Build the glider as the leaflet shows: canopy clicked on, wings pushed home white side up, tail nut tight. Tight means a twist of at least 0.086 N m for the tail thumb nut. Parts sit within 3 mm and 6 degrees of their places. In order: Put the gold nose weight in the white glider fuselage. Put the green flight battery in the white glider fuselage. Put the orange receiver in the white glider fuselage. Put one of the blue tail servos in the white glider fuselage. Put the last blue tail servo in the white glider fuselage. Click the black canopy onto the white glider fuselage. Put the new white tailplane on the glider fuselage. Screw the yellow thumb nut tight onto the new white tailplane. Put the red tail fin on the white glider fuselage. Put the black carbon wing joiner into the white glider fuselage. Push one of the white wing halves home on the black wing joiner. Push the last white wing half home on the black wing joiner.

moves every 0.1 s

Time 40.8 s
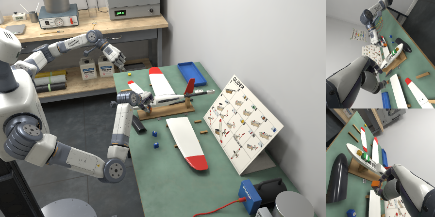C538 R480717528545588515507479598007t516531624i516561625m507545562r490542556l478542551e446718424 L442691586554581521455507589013t515472624i515433625m506456574r490460566l479461560e331677600

R487498544504481502500e510482517
R487500543504482502500e511480517
R489501540504483503500
R491505532503487503500
R495506521502492502500
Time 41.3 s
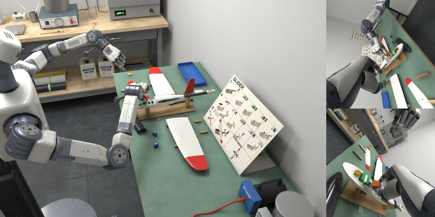C538 R474718548535588532480474594007t516531624i516561625m507545562r490542556l478542551e449710435 L442691586554581521455507589013t515472624i515433625m506456574r490460566l479461560e331677600

R498504509
R499501502501499500500
Rt499512496r500501499
hold
hold
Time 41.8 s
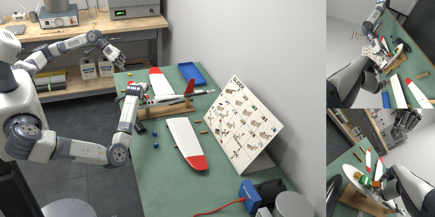C538 R473718550534588533479473594007t515531624i516561625m507545562r490543556l478542551e449710437 L442691586554581521455507589013t515472624i515433625m506456574r490460566l479461560e331677600

hold
hold
R501502499502500500500
R501503499504500501500t502512497
R501505498505500501500
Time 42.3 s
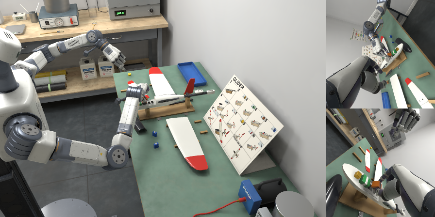C538 R474719550533587537479469593007t515531624i516561625m507545562r490543556l478542551e448712436 L442691586554581521455507589013t515472624i515433625m506456574r490460566l479461560e331677600

R502505498505500501500
R502507499504501501500
R501508500503500501500
R501506499
R502502499500500500500
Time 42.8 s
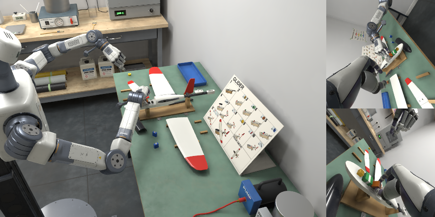C538 R475722549532585541479464591007t515531624i516561625m507545562r490543556l478542551e447715433 L442691586554581521455507589013t515472624i515433625m506456574r490460566l479461560e331677600

R501501499499500498500
R500501500497500496500
R499502501496500495500
R499502501495501494500
R498502501495500493500
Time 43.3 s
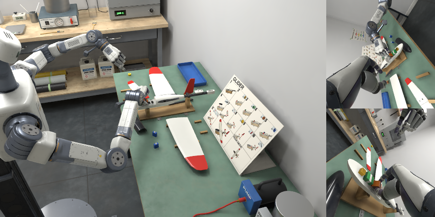C538 R474723550539585536477471593007t516531624i516561625m507545562r490543555l478542551e447714434 L442691586554581521455507589013t515472624i515433625m506456574r490460566l479461560e331677600

R498502501495500492500
R498502501495500493500
R498502501495500493500
R499502501495500493500
R499502501495500493500
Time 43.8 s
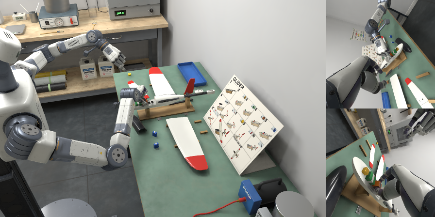C538 R474723550549582529474482595007t516532624i516562625m507545562r490543555l478542551e448712437 L442691586554581521455507589013t515472624i515433625m506456574r490460566l479461560e331677600

R498503501496500495500
R498504501497500497500
R499505501499500498500
R499505500
hold
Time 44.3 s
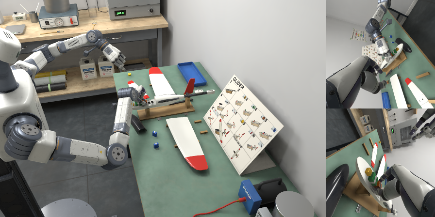C538 R473725550554580526473487595007t514532624i516562626m507545562r490543555l478542551e447712438 L442691586554581521455507589013t515472624i515433625m506456574r490460566l479461560e331677600

hold
Rt504511497i502487496
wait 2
Rt502505498i501493498
Rt499500500i499500500
Rt500498500i500502500
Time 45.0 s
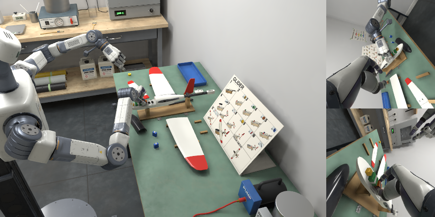C538 R473725550554580526473487595007t514532624i516563626m507545562r490543555l478542551e447712438 L442691586554581521455507589013t515472624i515433625m506456574r490460566l479461560e331677600

Rt500495501i500503500
R501502500t501492500i500505499m500500502r500499502l500499501
Rt502490501i500505499m500497504r500498506l501497503
Rt502489501i499503500m500498507r500499504l500499504
Rt503489502i500501500m500498508r500497504l500499503
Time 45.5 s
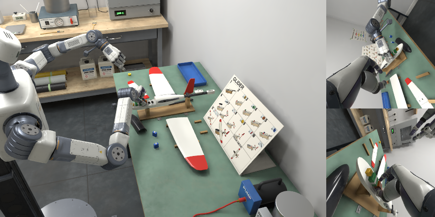C538 R472725551554580526473487595011t513530623i515569625m507543567r490541560l478540553e447712438 L442691586554581521455507589013t515472624i515433625m506456574r490460566l479461560e331677600

Rt503488502m499500506r500499505l500499506
Rt504487502i500499500m499501504
R501498498499501501500t504487502m500500502
R500491497499502501500t505486502m500501502r500500502
R501486493499506501500t504481502i500504500
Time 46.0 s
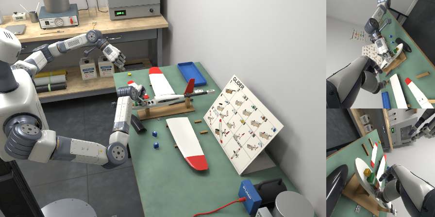C538 R472724550554580524474488596021t516520625i515569625m506543573r490540565l478539559e447711438 L442691586554581521455507589013t515472624i515433625m506456574r490460566l479461560e331677600

R503482488499512502500t500494500r500500501
R505484482499517503500t498503500
R506489476498519503500t498507499
R508495472498519504500
R510499469498519504500t499503500
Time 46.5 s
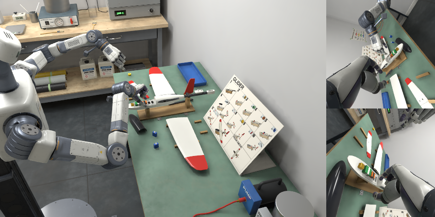C538 R475717539555584507503490599025t516518624i515573625m506544574r490540566l478539559e448712437 L442691586554581521455507589013t515472624i515433625m506456574r490460566l479461560e331677600

R510502468498519504500
R510503467498519504500
R510505466499519504500
R510506466499519503500
R511507466499519503500
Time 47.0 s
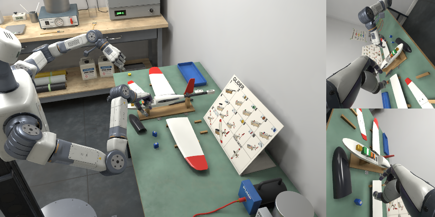C538 R480719522548587489535492593024t515520625i515573625m506544574r490540566l478539559e447715431 L442691586554581521455507589013t515472624i515433625m506456574r490460566l479461560e331677600

R511509466499519504500
R511511466500519504500
R511513466500519504500
R511514467500519504500
R511515468500519504500
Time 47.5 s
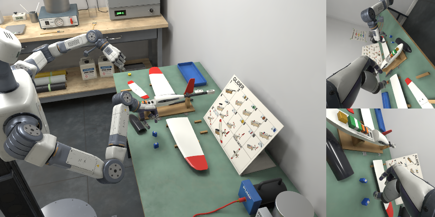C538 R486725502534590473568496573024t515520625i515573625m506544574r490540566l478539559e445720424 L442691586554581521455507589013t515472624i515433625m506456574r490460566l479461560e331677600

R510517471501519504500
R509519473501519503500
R507517479501516503500
R504513486501511502500
R502508493500506501500
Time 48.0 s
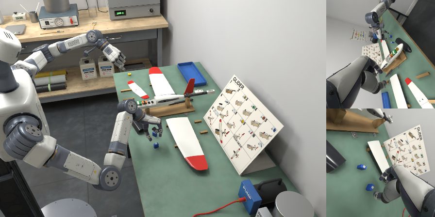C538 R490733489520593468586499551024t515520625i515573625m506544574r490540566l478539559e441724420 L442691586554581521455507589013t515472624i515433625m506456574r490460566l479461560e331677600

hold
hold
hold
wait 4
R500505499e500499496
R500510499500501500500e499501495
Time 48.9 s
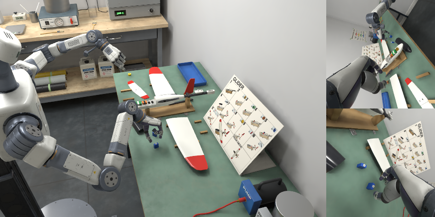C538 R490735488518593467588500548024t515520625i515573625m506544574r490540566l478539559e441724419 L442691586554581521455507589013t515472624i515433625m506456574r490460566l479461560e331677600

R500515498
R500516499
R501513499
R501510499t500506500i500495500
R500506499
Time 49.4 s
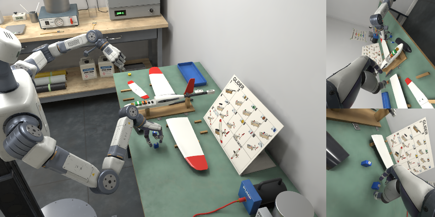C538 R490742488518593467588500547024t515520625i515573625m506544574r490540566l478539559e439726417 L442691586554581521455507589013t515472624i515433625m506456574r490460566l479461560e331677600

R500503499t500506500i500495500
Rt500506500i500495500
Rt500506500i500495500
R500501500t500506500i500494500
Rt500506500i500494500
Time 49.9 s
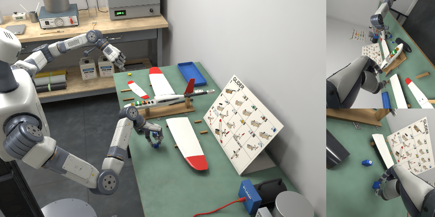C538 R490743487518593467588500547010t515530625i515565626m506544574r490540566l478539559e439726417 L442691586554581521455507589013t515472624i515433625m506456574r490460566l479461560e331677600

Rt500504499i500496499
Rt501508497i501492497m500500498r500501498l501501499
Rt501513495i502487495m500500497r500500497l501501497
Rm500500497r500500497
Rt501514496m500500497r500500497l501500497
R500498500m500500497r500500497l500500498
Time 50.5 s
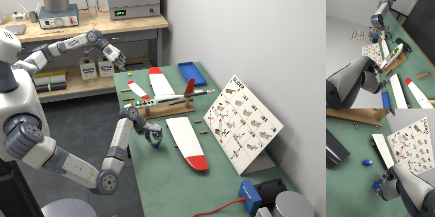C538 R490743487518593467588500547008t515531624i515564625m506544571r490540563l479540556e439726417 L442691586554581521455507589013t515472624i515433625m506456574r490460566l479461560e331677600

R500492500m500500497r500500497l500500498
R500486500m500500497r500500497l500500498
R500482500
R500483500m500500497r500501497l500501498
R500490500
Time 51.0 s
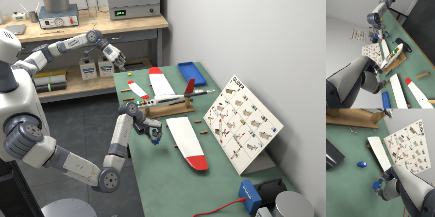C538 R490737487518593467588500547008t515531624i515564625m506544567r490540559l479540553e441724418 L442691586554581521455507589013t515472624i515433625m506456574r490460566l479461560e331677600

Rm500500497l500501498
Rm500500497r499501499
R500500500
hold
Ri502487496m500501500r500501499l500501499
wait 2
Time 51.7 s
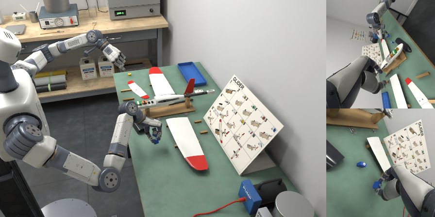C538 R490736487518593467588500547008t515531624i515564625m507545563r490542556l478542551e441724418 L442691586554581521455507589013t515472624i515433625m506456574r490460566l479461560e331677600

R495498504500497499500
R489495508499494498500
R482491515499489497500
R479488522499485496500
R479487526499482495500
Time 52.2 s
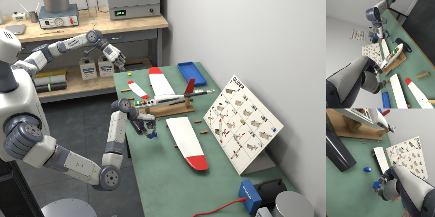C538 R484732493527591469580497560009t515531624i515564625m507545563r490542556l478542551e441724420 L442691586554581521455507589013t515472624i515433625m506456574r490460566l479461560e331677600

R482487528498481495500
R486488528499481495500
R490487530500481495500
R493487530500482495500
R494488530500482495500e509489508
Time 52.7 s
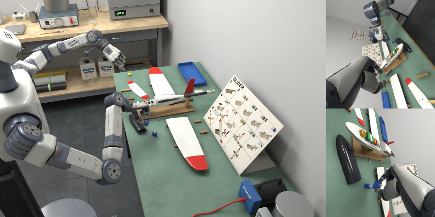C538 R477724511546587481551492585009t515531624i515564625m507545563r490542556l478542551e443721425 L442691586554581521455507589013t515472624i515433625m506456574r490460566l479461560e331677600

R496488530501481495500e509489507
R499489530501481495500
R501489531501481495500
R502489532502481495500
R503490532503481496500
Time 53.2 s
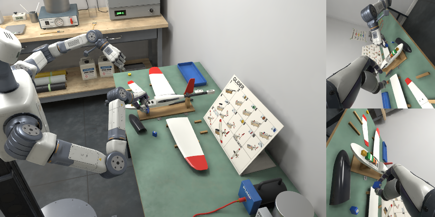C538 R477718528557582501518487597009t515531624i515564625m507545563r490542556l478542551e447715429 L442691586554581521455507589013t515472624i515433625m506456574r490460566l479461560e331677600

R504492532503481496500
R506493532503482495500
R507495532503482495500
R509498532503482496500
R509503530503482497500
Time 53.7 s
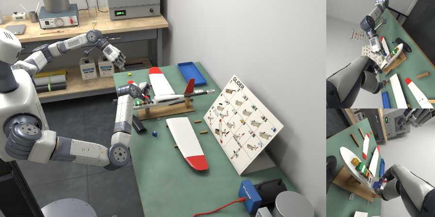C538 R481716547560577524484483597009t515531624i515564625m507545563r490542556l478542551e451709435 L442691586554581521455507589013t515472624i515433625m506456574r490460566l479461560e331677600

R507509522503487498500
R505512513503493499500
R503509506502497499500
hold
R500500500500499500500
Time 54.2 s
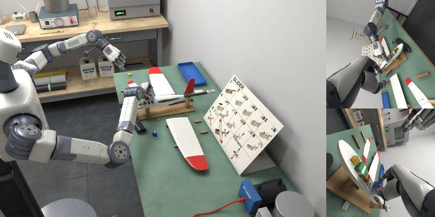C538 R482719552558575532474480594009t515531624i515564625m507545563r490542556l478542551e451708437 L442691586554581521455507589013t515472624i515433625m506456574r490460566l479461560e331677600

hold
hold
hold
hold
R500505500499502500500
R500509500
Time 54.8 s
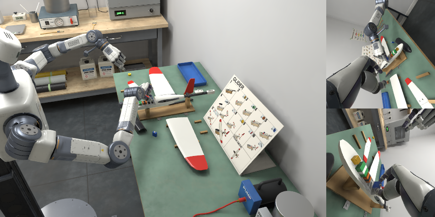C538 R482720552558575530475481595009t515531624i515564625m507545563r490542556l478542551e451708437 L442691586554581521455507589013t515472624i515433625m506456574r490460566l479461560e331677600

R499509500499501500500
R500507499
R499504498
R499501497499500500500
R500500499497500502500
